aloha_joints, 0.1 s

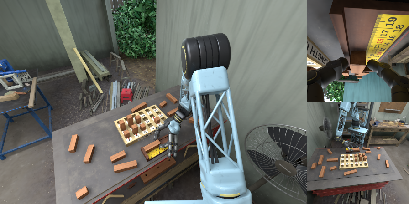R joints -10 39 -14 119 51 64 107, 523 155 60, -35 60 -72, -86 -51 0, 38, tips 0 -32 176, 30 124 157, 0 30 178, -30 124 158. Torso joints 492. Base. Camera 25 202 822, 76 -1 -65, -2 -100 0
[-0.183, 0.681, -0.243, 2.079, 0.889, 1.119, 1.860, 0.25, 0.000, -0.032, 0.176, 0.030, 0.124, 0.157, 0.000, 0.030, 0.178, -0.030, 0.124, 0.158, 0.492, 0.000, 0.000, 0.000]

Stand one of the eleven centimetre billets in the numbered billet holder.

[-0.179, 0.684, -0.240, 2.081, 0.896, 1.125, 1.861, 0.19, 0.000, -0.027, 0.176, 0.030, 0.125, 0.157, 0.000, 0.025, 0.178, -0.030, 0.124, 0.157, 0.492, 0.000, 0.000, 0.000]
